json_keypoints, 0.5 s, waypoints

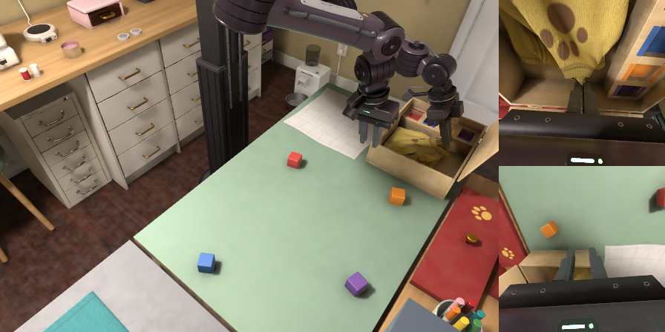R 518 -135 157, 14 10 -98, -99 3 -14, 22. L 662 93 82, 44 -1 -90, 2 100 1, 2. Base. Camera 712 -846 759, -45 54 -72, 77 63 -1
{"right": {"points": [500.7, -147.2, 275.1, 538.8, -135.2, 159.9, 496.9, -134.1, 154.0]}, "left": {"points": [609.9, 94.0, 189.8, 662.8, 104.5, 82.0, 662.2, 82.2, 81.9]}, "base": [0.0, 0.0, 0.000]}

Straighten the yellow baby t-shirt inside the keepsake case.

{"right": {"points": [500.7, -146.9, 275.2, 538.6, -135.0, 160.0, 496.7, -133.9, 154.1]}, "left": {"points": [623.9, 82.3, 173.1, 673.4, 91.5, 63.7, 672.9, 71.3, 63.7]}, "base": [0.0, 0.1, 0.000]}
